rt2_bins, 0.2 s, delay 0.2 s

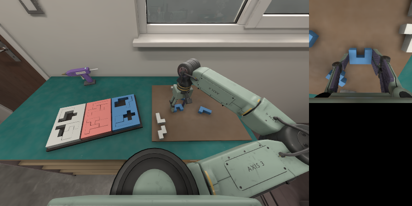R 609 -138 38, 0 0 -100, -22 98 0, 60. Base. Head 0 50. Camera 233 0 518, 64 0 -77, 0 -100 0

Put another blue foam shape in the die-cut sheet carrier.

0 128 128 128 128 128 128 152 128 128 128 128 128
